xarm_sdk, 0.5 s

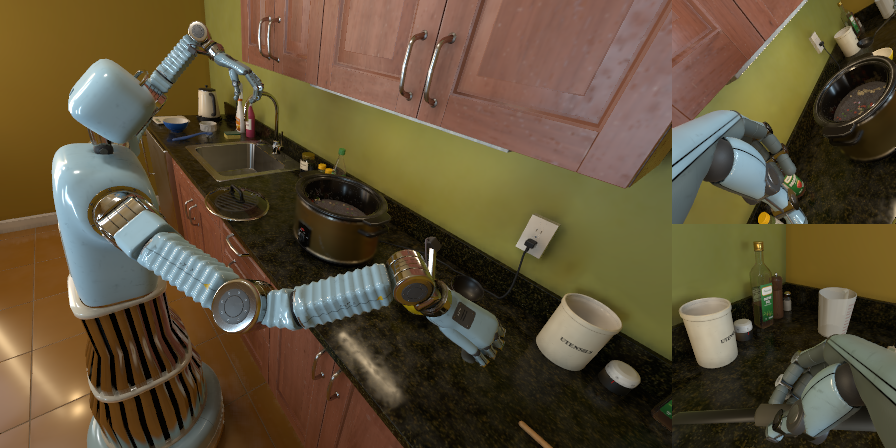R 555 -725 179, 50 36 -79, 42 -89 -15, 11, tips 17 74 126, 24 105 127, 6 98 125, -11 96 122, -27 99 106. L 529 311 419, 0 0 -100, -71 71 0, 46, tips 16 -58 127, 25 -120 127, 6 -121 127, -11 -121 123, -27 -124 106. Camera 25 -849 652, 58 63 -52, 78 -61 13
right.set_servo_cartesian([555.2, -724.8, 178.7, -169.4, -36.7, 18.8])
right.set_gripper_position(88)
right.move_thumb(16.6, 74.0, 126.1)
right.move_index(24.2, 105.5, 127.2)
right.move_middle(6.4, 98.1, 125.4)
right.move_ring(-11.4, 95.8, 122.2)
right.move_little(-27.3, 99.5, 105.9)
left.set_servo_cartesian([529.2, 310.8, 419.3, 179.9, -0.1, -135.0])
left.set_gripper_position(359)
left.move_thumb(16.4, -58.2, 127.4)
left.move_index(24.5, -120.0, 127.3)
left.move_middle(6.0, -120.6, 127.1)
left.move_ring(-11.3, -121.1, 122.6)
left.move_little(-27.4, -123.8, 106.4)

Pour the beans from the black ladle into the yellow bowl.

right.set_servo_cartesian([553.2, -745.0, 96.2, -168.4, -42.0, 6.5])
right.set_gripper_position(0)
right.move_thumb(19.4, 85.9, 122.0)
right.move_index(22.8, 90.1, 123.2)
right.move_middle(6.4, 95.7, 123.9)
right.move_ring(-11.5, 95.8, 122.3)
right.move_little(-27.4, 99.4, 106.0)
left.set_servo_cartesian([529.4, 310.8, 419.2, 179.9, 0.0, -135.0])
left.move_thumb(16.5, -58.0, 127.2)
left.move_index(24.5, -120.1, 127.3)
left.move_middle(6.0, -120.8, 127.1)
left.move_ring(-11.3, -121.3, 122.7)
left.move_little(-27.3, -124.0, 106.3)
